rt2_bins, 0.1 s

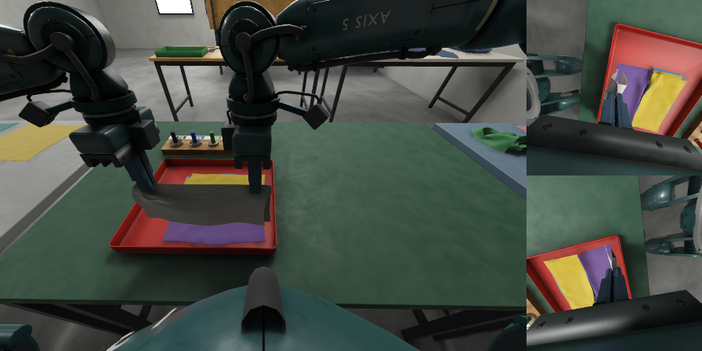R 342 14 193, -11 1 -99, -99 1 11, 2. L 347 210 192, -10 0 -99, 99 -2 -10, 2. Base. Head 0 43. Camera 112 0 431, 73 0 -68, 0 -100 0

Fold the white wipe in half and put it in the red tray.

0 128 129 127 128 128 128 255 128 129 127 128 128 128 255 128 128 128 128 128
